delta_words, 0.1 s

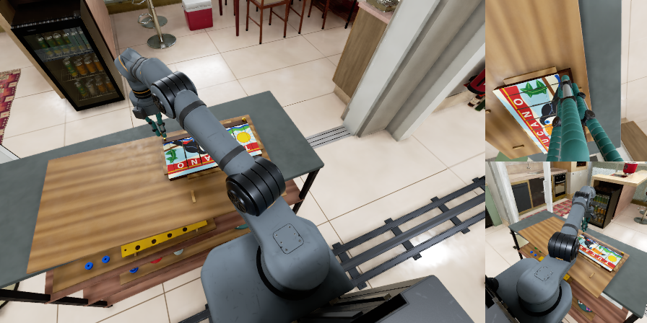R -325 684 612, 0 100 1, -73 -1 68, 14. Base. Camera 767, 0 82 57, 100 0 0

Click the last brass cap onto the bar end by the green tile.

R down 2 tipaway 0 close 7 B500500500
